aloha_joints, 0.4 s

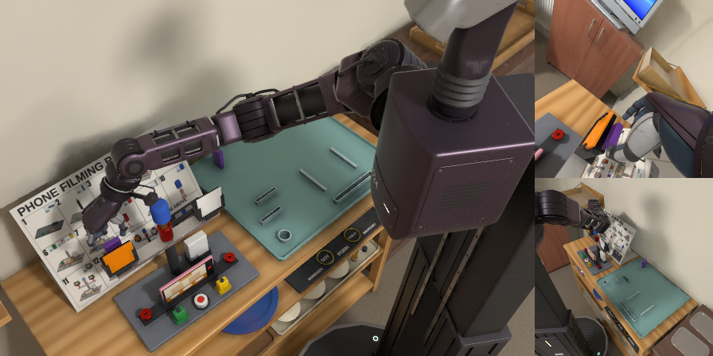R joints 44 28 -38 65 53 -56 -15, 618 -177 254, 0 0 -100, 87 49 0, 32, tips 12 9 105, 12 70 105, 6 36 61, -8 35 53, -18 33 49. Torso joints 876. Base. Camera 383 498 1184, -10 -64 -76, -99 16 -1
[0.775, 0.493, -0.668, 1.136, 0.927, -0.984, -0.258, 0.39, 0.012, 0.009, 0.105, 0.012, 0.070, 0.105, 0.006, 0.036, 0.061, -0.008, 0.035, 0.053, -0.018, 0.033, 0.049, 0.876, 0.000, 0.000, 0.000]

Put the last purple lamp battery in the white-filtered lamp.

[0.700, 0.620, -0.589, 1.369, 0.833, -1.060, 0.040, 0.40, 0.012, 0.009, 0.105, 0.012, 0.071, 0.105, 0.006, 0.036, 0.061, -0.008, 0.034, 0.055, -0.017, 0.033, 0.049, 0.876, 0.000, 0.000, 0.000]
